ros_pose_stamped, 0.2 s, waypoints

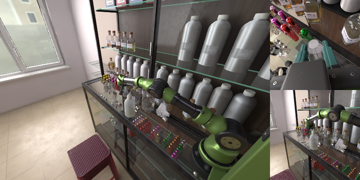R 715 -71 111, 57 -54 -62, -70 -72 -1, 37. Camera 46 439 570, 62 -58 -52, -68 -73 0
pose: {position: {x: 0.7151, y: -0.0713, z: 0.1112}, orientation: {x: 0.833, y: -0.341, z: 0.405, w: 0.158}}
gripper: {position: 0.0366}

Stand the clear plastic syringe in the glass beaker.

pose: {position: {x: 0.7144, y: -0.0706, z: 0.1032}, orientation: {x: 0.834, y: -0.341, z: 0.404, w: 0.158}}
gripper: {position: 0.0556}
